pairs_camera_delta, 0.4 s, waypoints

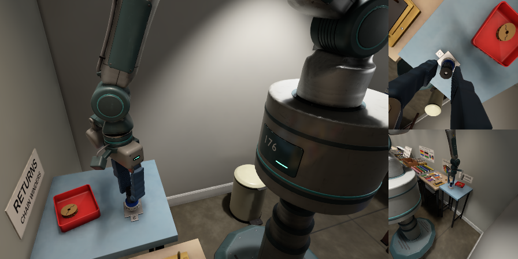R -177 153 597, -2 87 49, -78 -32 54, 34. Base. Camera 496, 3 -87 -49

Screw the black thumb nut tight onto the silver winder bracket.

position x=-2 y=+6 z=-12 rotation rx=+1.3 ry=-47.2 rz=-26.2 | base forward=+0 left=+0 turn_left=+0.0
